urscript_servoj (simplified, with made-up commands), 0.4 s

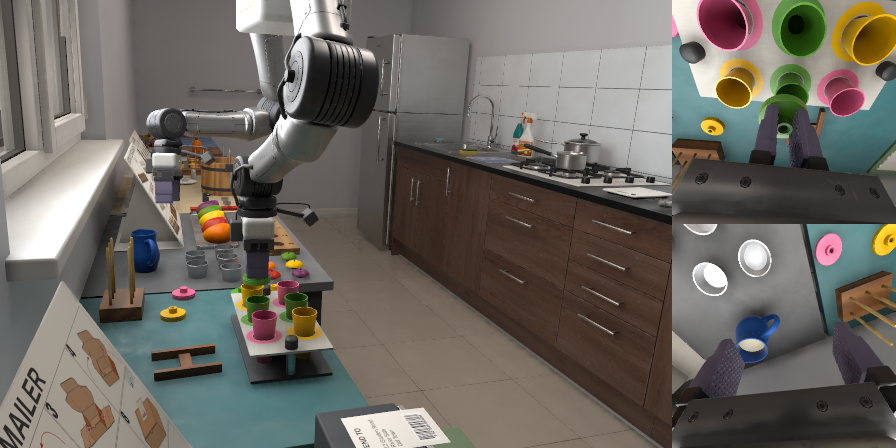R joints -20 18 -19 117 17 -87 35, 244 -182 984, 1 15 -99, 18 97 15, 94. L joints 3 51 -84 116 9 -66 77, 98 223 928, 0 0 -100, 10 100 0, 16. Torso joints 666. Base. Camera 265 1199 1262, -30 -92 -24, -95 30 4
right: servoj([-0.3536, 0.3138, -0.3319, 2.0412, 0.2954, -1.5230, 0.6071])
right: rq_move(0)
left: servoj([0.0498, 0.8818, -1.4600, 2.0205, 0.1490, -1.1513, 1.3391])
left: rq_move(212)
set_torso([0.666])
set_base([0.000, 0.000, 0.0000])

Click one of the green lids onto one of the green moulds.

right: servoj([-0.3533, 0.3137, -0.3323, 2.0416, 0.2945, -1.5238, 0.6076])
left: servoj([0.0456, 0.9040, -1.4564, 2.0144, 0.1509, -1.1249, 1.3343])
left: rq_move(232)
set_base([0.000, 0.000, -0.0004])
